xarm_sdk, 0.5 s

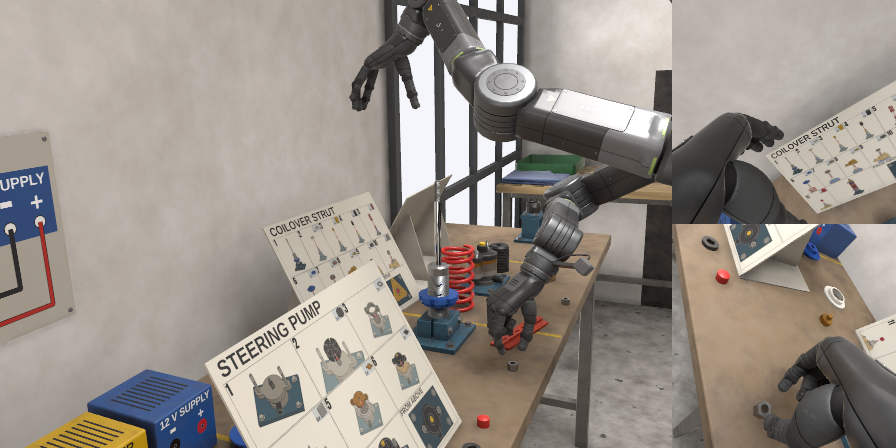R 339 124 49, 0 0 -100, 70 71 0, 15, tips 15 26 125, 15 68 126, 6 44 74, -10 40 66, -22 39 60. L 614 48 501, 0 0 -100, -100 0 0, 96, tips 15 12 123, 21 -106 124, 4 -106 125, -13 -107 122, -28 -104 102. Base. Camera 78 1254 567, 47 -85 -23, -88 -48 -5
right.set_servo_cartesian([339.5, 123.9, 49.1, 180.0, -0.1, 135.6])
right.set_gripper_position(135)
right.move_thumb(15.1, 25.7, 124.5)
right.move_index(15.2, 68.3, 125.5)
right.move_middle(6.2, 43.6, 74.2)
right.move_ring(-9.9, 40.5, 66.4)
right.move_little(-21.6, 39.3, 60.0)
left.set_servo_cartesian([614.2, 48.3, 501.4, 179.9, 0.1, -89.9])
left.set_gripper_position(850)
left.move_thumb(15.1, 12.0, 123.1)
left.move_index(21.1, -105.7, 124.2)
left.move_middle(4.0, -106.2, 125.3)
left.move_ring(-12.5, -106.9, 121.5)
left.move_little(-28.1, -104.4, 102.2)
base.move(0.0, 0.0, 0.0)

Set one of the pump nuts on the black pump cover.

right.set_servo_cartesian([339.1, 121.7, 43.1, 180.0, -0.1, 135.6])
right.set_gripper_position(134)
right.move_thumb(15.0, 25.6, 124.5)
right.move_index(15.3, 68.4, 125.4)
right.move_middle(6.1, 43.9, 74.5)
right.move_ring(-9.9, 40.5, 66.6)
right.move_little(-21.4, 39.3, 60.1)
left.set_servo_cartesian([614.2, 48.5, 501.5, 179.9, 0.1, -89.9])
